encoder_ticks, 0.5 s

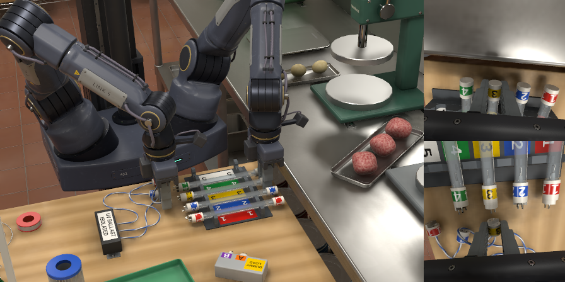R joints -10 38 21 101 -37 58 -32, 434 -50 26, 0 0 -100, 99 -11 0, 18. L joints -1 31 8 102 -30 54 -69, 460 183 20, 0 0 -100, 99 -11 0, 17. Torso joints 452. Camera 1649 -397 949, -80 30 -52, 38 92 -4
1935,2484,2285,3201,1629,2709,1683,18,2038,2398,2139,3210,1709,2663,1257,17,452

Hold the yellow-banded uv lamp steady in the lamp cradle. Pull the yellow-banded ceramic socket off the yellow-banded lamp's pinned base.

1947,2501,2278,3193,1621,2693,1671,33,2038,2398,2139,3210,1708,2664,1257,0,452
